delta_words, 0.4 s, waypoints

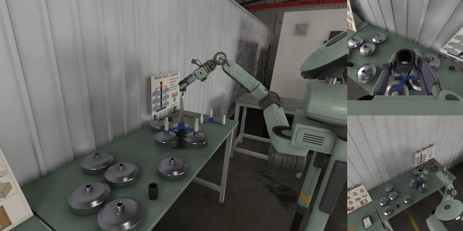R 55 202 1080, -79 61 2, 2 0 100, 36. Base. Camera 568, 1 33 94, 100 -2 0

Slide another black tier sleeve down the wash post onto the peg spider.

R left 1 down 140 tipaway 1 close 12 B500500500
